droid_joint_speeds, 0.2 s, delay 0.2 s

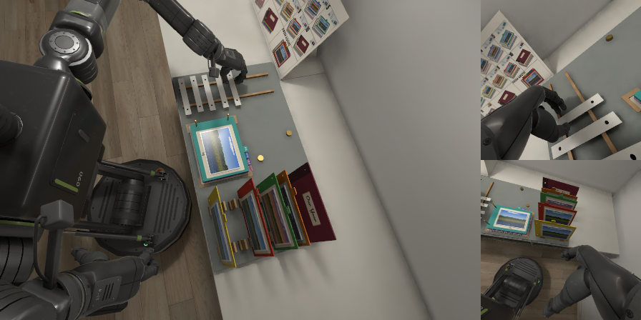R joints 131 64 -72 131 127 -101 84, 250 -189 1104, -42 22 -88, 90 -1 -44, 96, tips 15 -12 123, 23 106 124, 6 106 125, -10 40 66, -22 39 60. L joints 82 89 -85 127 50 -65 68, 421 401 847, 0 0 -100, -94 -34 0, 25, tips 14 -27 124, 24 -67 125, 6 -67 126, -10 -41 66, -22 -40 59. Torso joints 215. Base. Camera 426 -155 1592, 6 33 -94, 99 8 9

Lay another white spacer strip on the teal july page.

[0.00, 0.00, 0.00, 0.00, 0.00, 0.00, 0.00, 0.00, 0.000, 0.000, 0.000, 0.000, 0.000, 0.000, 0.000, 0.000, 0.000, 0.000, 0.000, 0.000, 0.000, 0.000, 0.000, -0.04, -0.02, -0.03, -0.01, -0.06, 0.04, 0.04, 0.74, 0.000, 0.000, 0.000, 0.000, 0.000, 0.000, 0.000, 0.000, 0.000, 0.000, 0.000, 0.000, 0.000, 0.000, 0.000, 0.000, 0.000, 0.000, 0.00]
